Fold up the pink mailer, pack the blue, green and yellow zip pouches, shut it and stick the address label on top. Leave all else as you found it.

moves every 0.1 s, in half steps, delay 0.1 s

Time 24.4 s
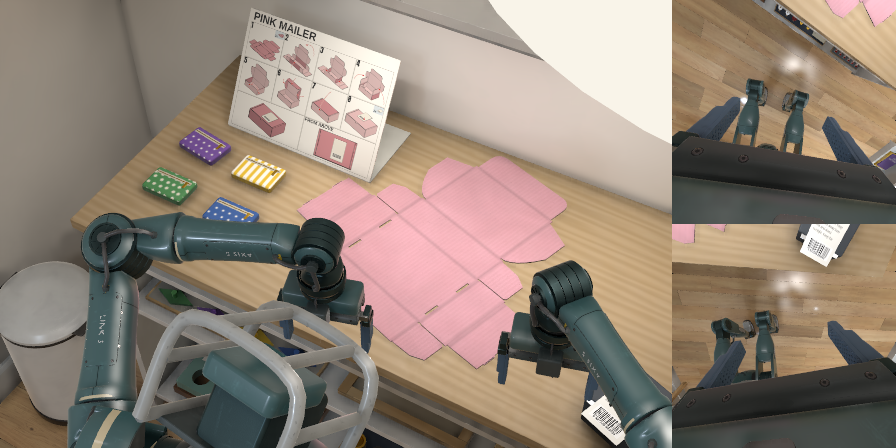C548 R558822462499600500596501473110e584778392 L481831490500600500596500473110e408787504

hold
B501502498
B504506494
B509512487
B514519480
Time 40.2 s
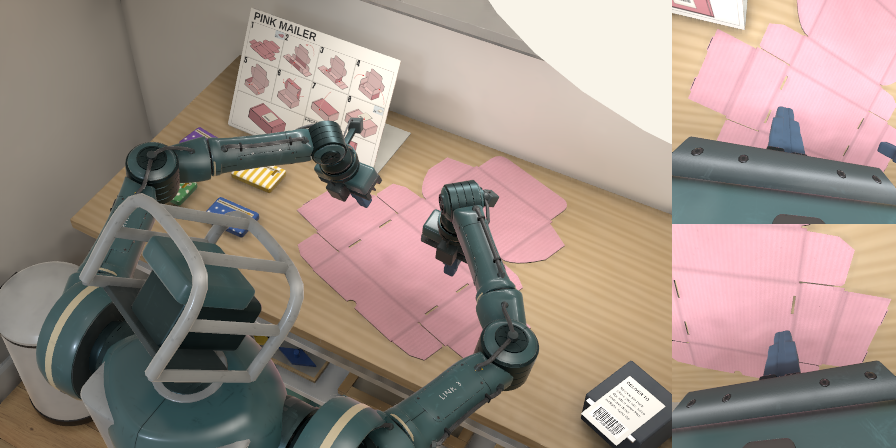C548 R534878562494599516584514448000e546828479 L496875597527595518582487443000e411815564

R500512500
L500500500500500500500
hold
hold
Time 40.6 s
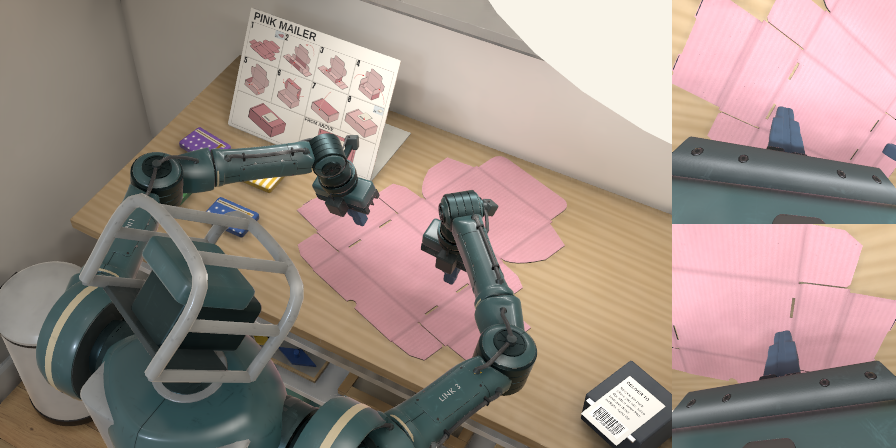C548 R534881562494599516584513448000e546829479 L495880596525596514583486446000e411817564

hold
hold
L499500503
R498500501
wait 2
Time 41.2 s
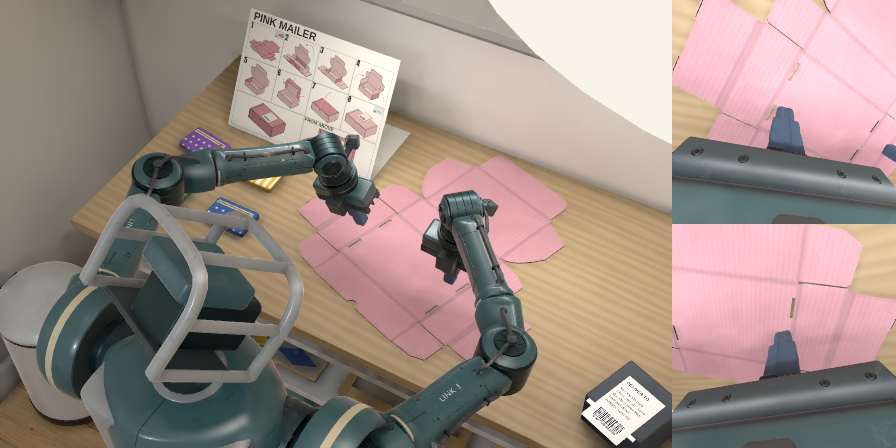C548 R534881563494599516584513448000e546829479 L495880596525596514583486446000e411817564

hold
R501542502 L501542502e509514499
R504582502 L502582503
R503586501 L502586503
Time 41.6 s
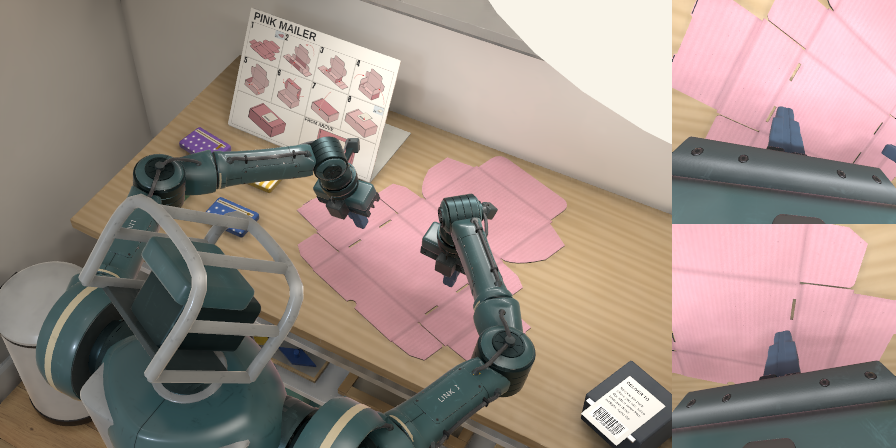C548 R534889563494599516584513448000e545833479 L496889597525596514583486446000e413820564

R503552501 L501554502
R500532500 L502524499
hold
hold
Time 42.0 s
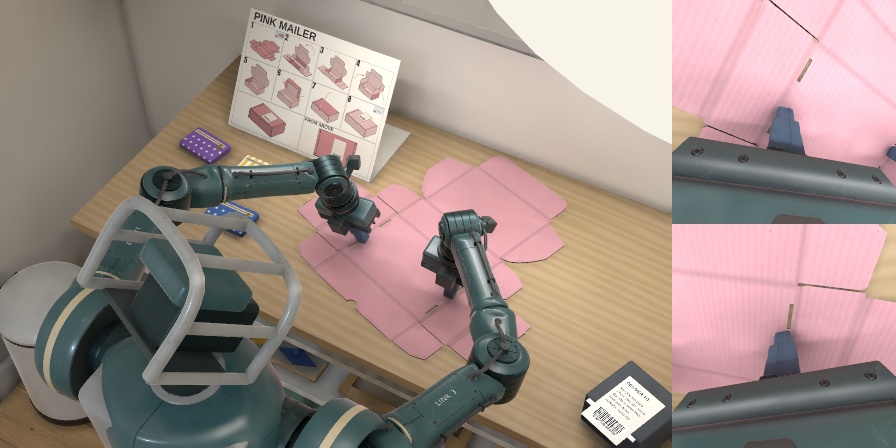C548 R534892563495598517584514448000e544835479 L496894597526595515583486446000e414823564

R491524482 L485516477
R481518467 L468514451
R474516453e528504465 L457516430e447482513
R473514451 L456516428
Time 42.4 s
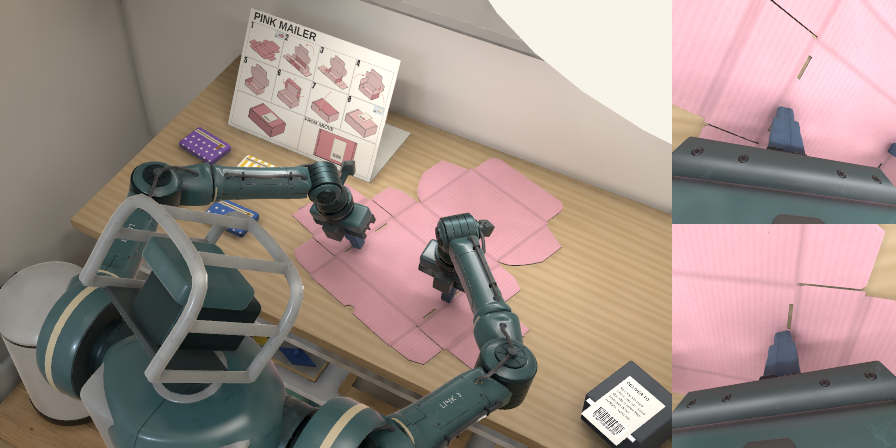C548 R532892559495598518584514448000e548835475 L491893590526595516583486446000e406821566

R474514453 L456516428
R471514452 L454516430
R471514452 L453516428
R471514452 L456516428e466492503
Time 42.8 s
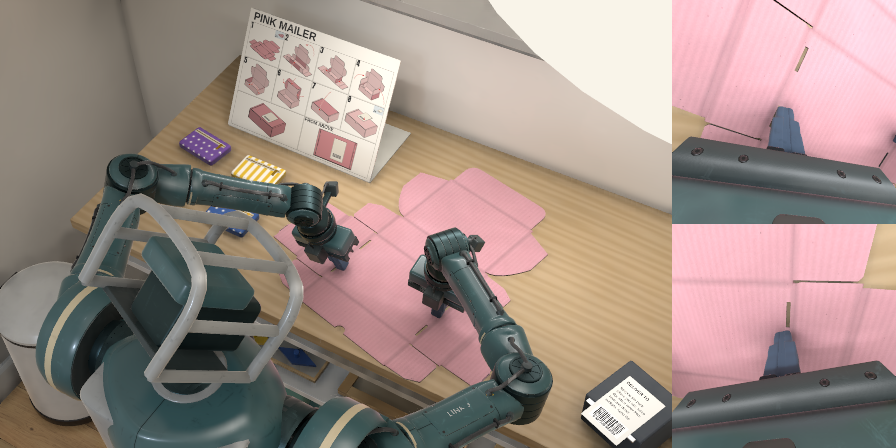C548 R526892550495598518584514448000e552835469 L483893577527595516583486446000e397818567

R471514452e509504485 L456516428e472492501
R471514452 L456516428
R471514452 L455516427
R470514453 L457516426
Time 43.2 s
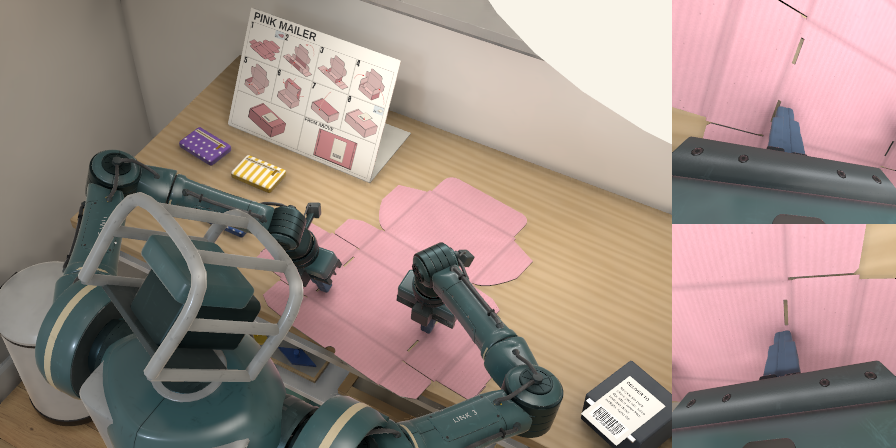C548 R521892541495598517584513448000e555836463 L475893564527595516583486446000e391816567

R470514453 L457516426
R471514455e506508487 L460516431e486502500
R479514468e507504486 L471518452
R489514483 L485516477
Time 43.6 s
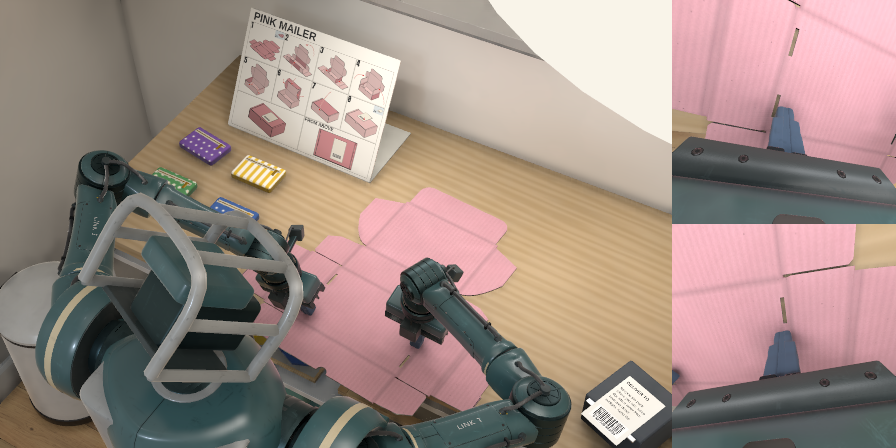C548 R516892534495598517584513448000e557836460 L469893552527595516583486446000e387816567

hold
hold
R502512503 L495516484
R505512511 L495516477
R508512512 L495516477
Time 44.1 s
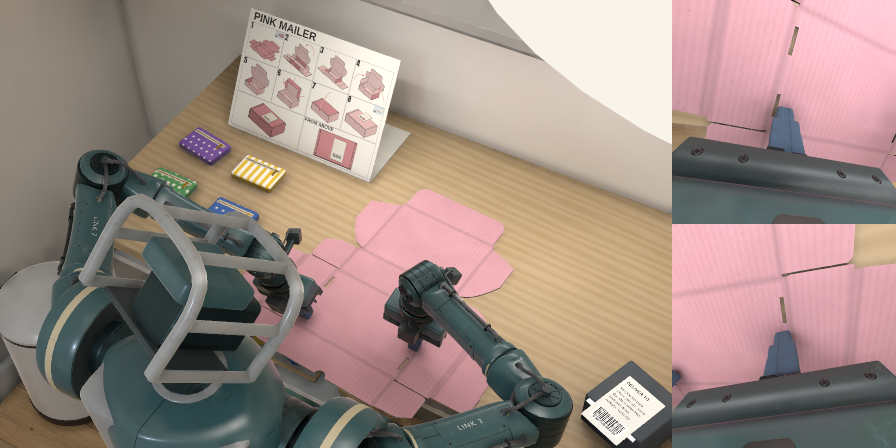C548 R516892534494599516584513448000e557836460 L468893551526595516583486446000e388816567

hold
hold
hold
R502496503 L498498489
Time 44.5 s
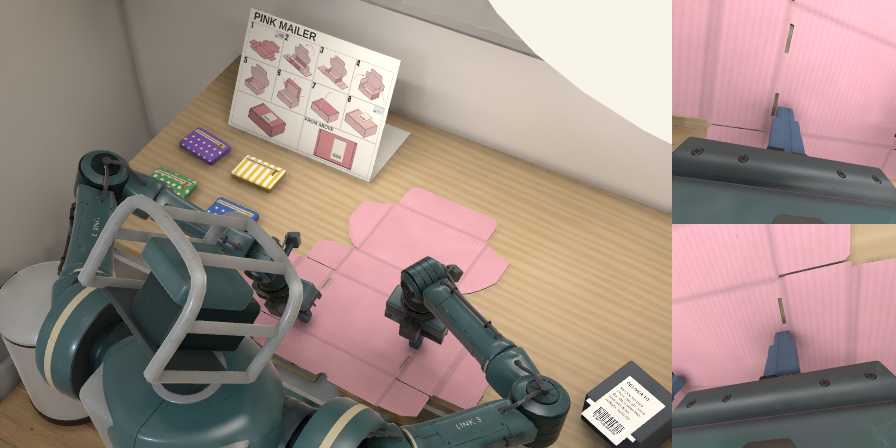C548 R517892535494599515584513448000e556836461 L468893550526595516583486446000e388816567

R499478503502500499512 L497478495
R482468490498500497500 L493452519491502497500
R463466476495502496527 L489434545485502491500
R448480467491502494500 L485442572477504484500
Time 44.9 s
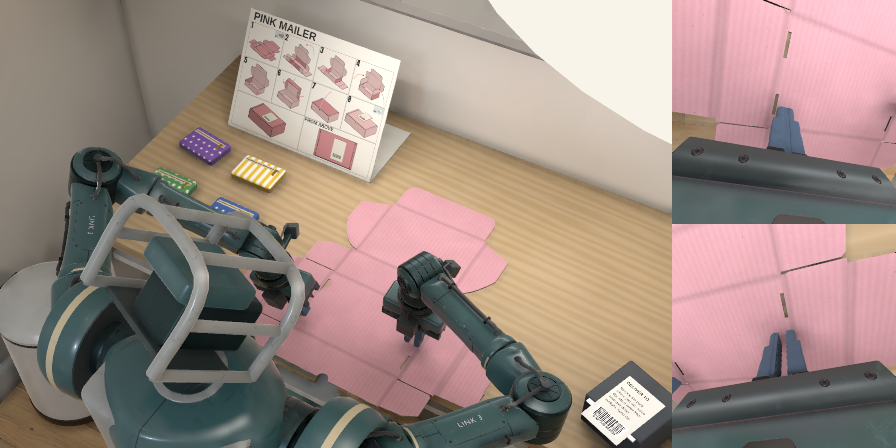C548 R513887533496599514584511448017e556834462 L467885553528595509582481446000e381813566

R444492462490502495524 L480460587472506482500
R442500462488500493500 L477470593470508479500
R442500462488500493521e484498530 L478470595470508479500
R442500462488502493500e480496535 L478470595470508479500
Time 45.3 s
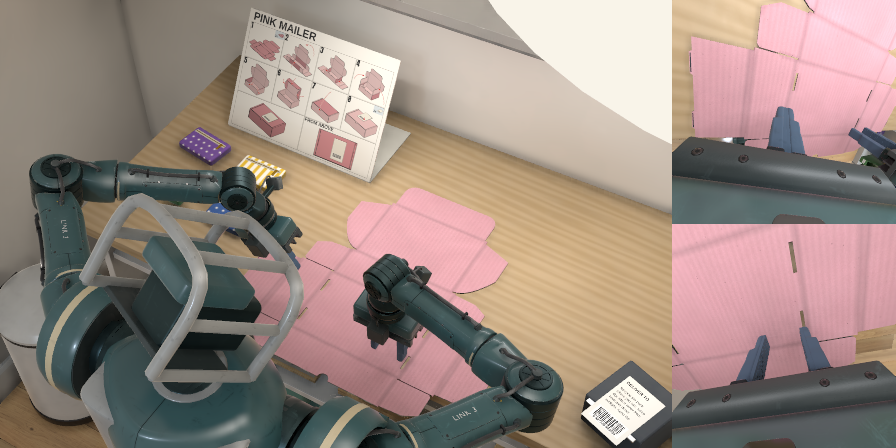C548 R501886525500600506584503446050e553834468 L463878572541590488576459449000e367816563

R443500463490502495521e479498533 L480470594470506479500
R446504464490502495500 L490478595472502471500
R451506465491500497521 L507488596473496463500
R462514467493500497500 L534512590476486449500
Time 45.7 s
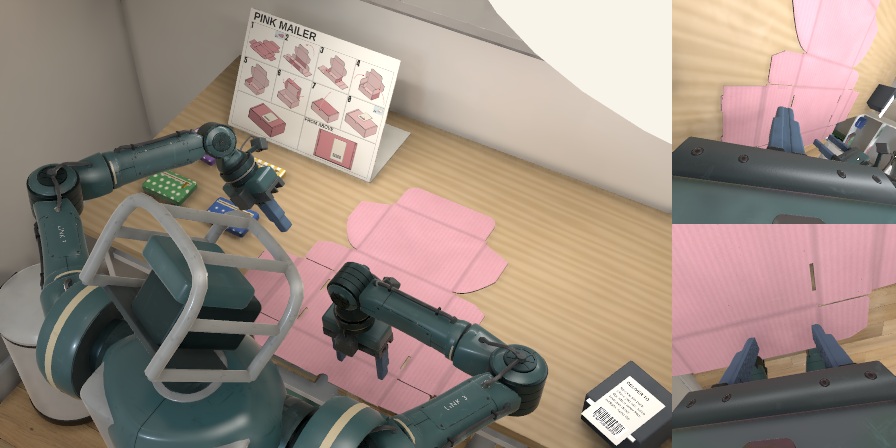C548 R490887517504600499584496445080e549834474 L461873592558576470564435459000e369822564

R476520475 L559530581480474437500
R489522486 L575546571484466432500
R497520495 L572546563489464436500e550624477
R500520500 L545534540493474459500
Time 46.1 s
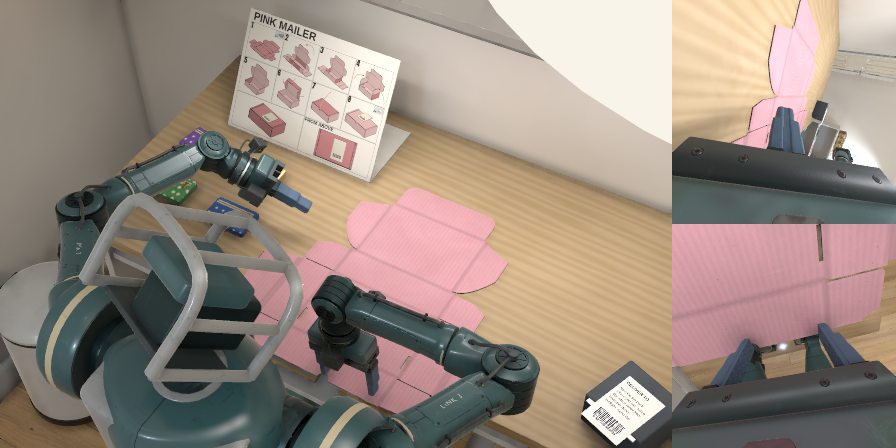C548 R487891514505600497584494446086e548837475 L474880606590538477534408479000e379842562

R501520502 L515516516496488483500
R502520503 L505498504
R505522504
R506522506
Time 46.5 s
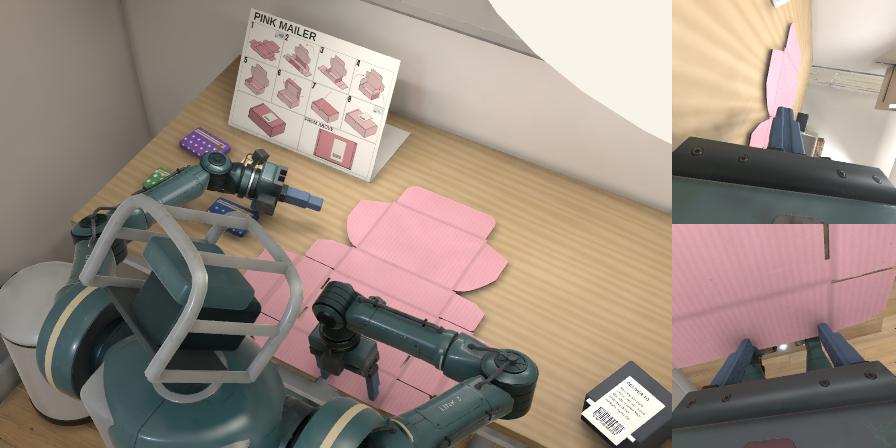C548 R487895514505600497584495446086e547839474 L476882609593531482528406482000e381847560

R504520507
R503512505
hold
hold
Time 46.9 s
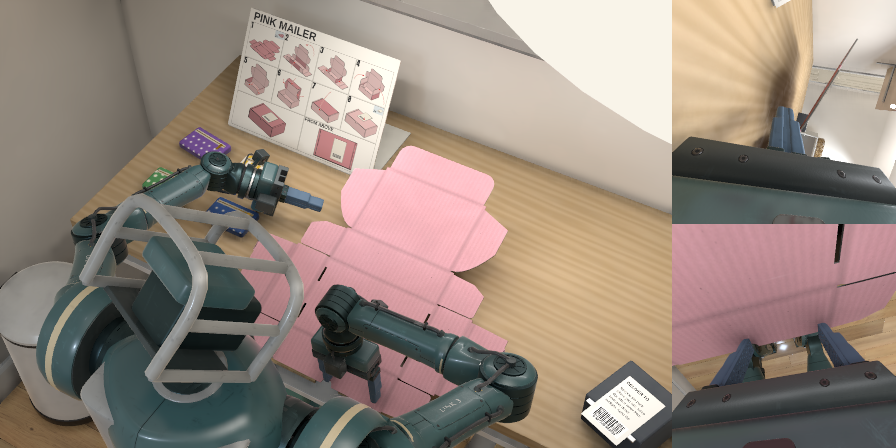C548 R488897515505600497584495446086e547840474 L476882609593531482528406482000e381847560

R500504500
R501508502 L503500498
L523500485498506501500e518508498
L545502471497510502500e535512499
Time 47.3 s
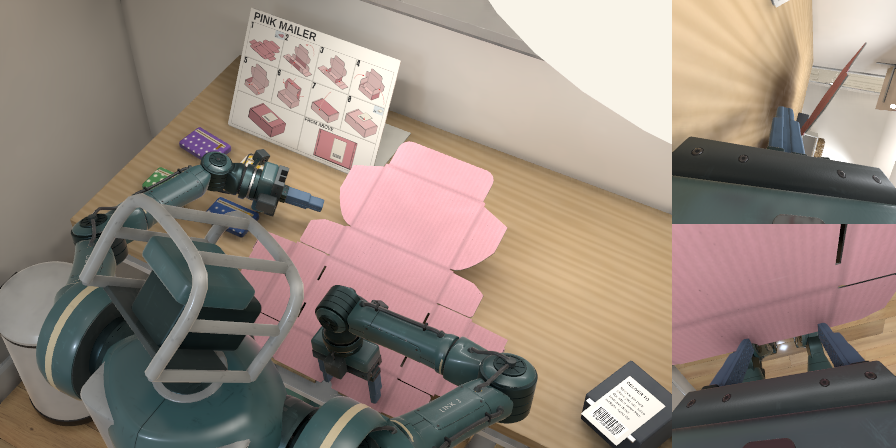C548 R488898515505600498584495446086e547840474 L478882608593531481528406482000e382848560

L557502463495514503500
L557502463495514503500
L557500463495516503500
R500496500 L554500465495514503500
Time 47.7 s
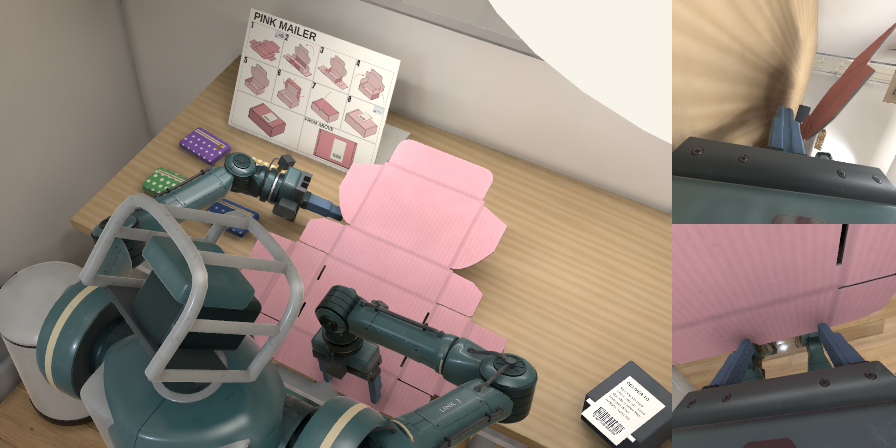C548 R488898515505600498584495445086e547840474 L490882600590532470528406482000e392849561

R501466502502500503500 L534500478
R503434512506498506500
R511430538511498502500 L500500500500502500500
R514450565516498495500e496464519
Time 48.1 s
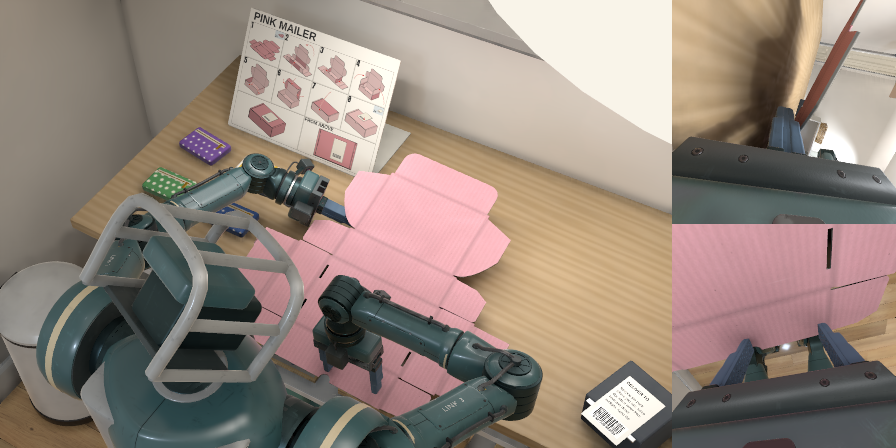C548 R489888519502600502584499446086e549836474 L494882597588533466528406483000e397849560

R518470586518498491500e485470529
R518484591520500487500e481480529
R516512573517500489500e481500522
R512542552512500492500e486516511
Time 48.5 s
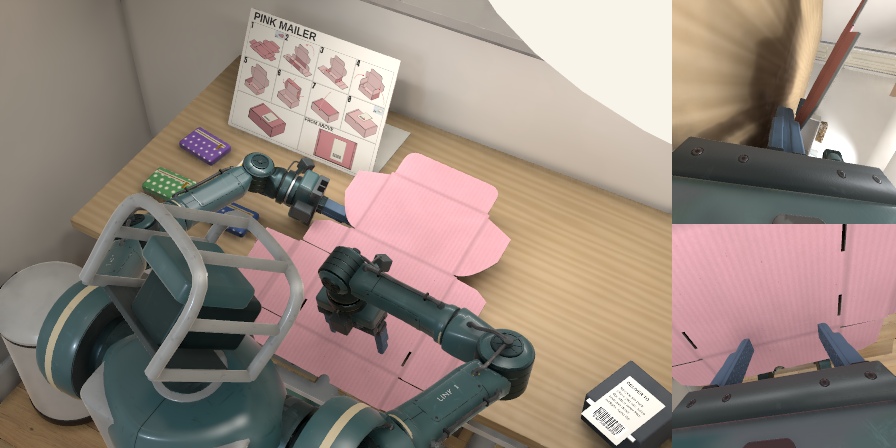C548 R492884535510598515584499446086e545832479 L494882597588533466528406483000e397848561

R507558526507500496500e491524504
R501552509 L498496497
R499534498 L494484483493506493500
L488472470486516485500
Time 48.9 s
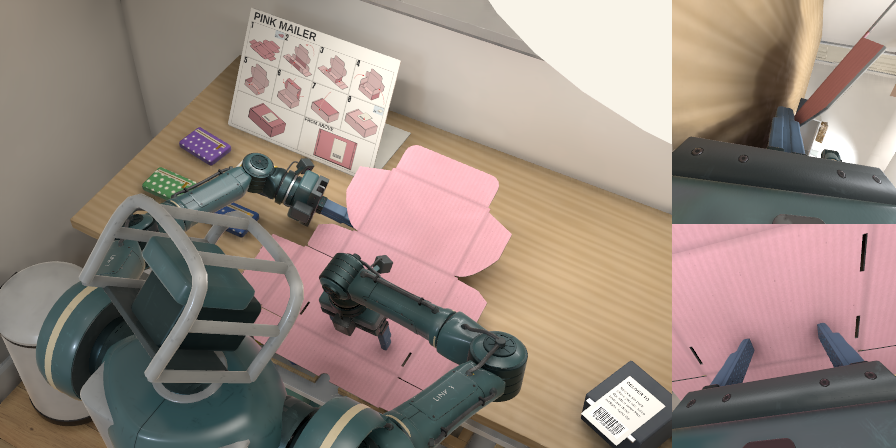C548 R493891539510598519584502447085e544835479 L493880595588529463525404484000e396849560

R500528496498500497500 L481480453479532483500e527516490
R501524497503500493500 L475488440478542481500e553520487
R501522497515500486500 L475498435481546489500
R499516498525500479500 L479500438491544501500
